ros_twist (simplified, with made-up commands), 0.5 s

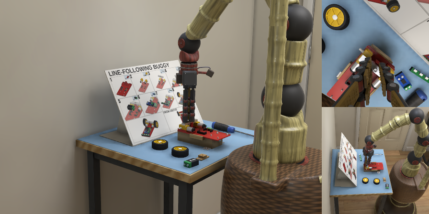R 438 -71 95, -1 0 -100, 67 -74 -1, 15. Camera -536 1262 534, 62 -75 -24, -77 -64 1

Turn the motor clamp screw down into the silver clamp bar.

twist: {linear: {x: -0.013, y: 0.004, z: 0.001}, angular: {x: 0.01, y: 0.00, z: 2.24}}
gripper: {position: 0.015}
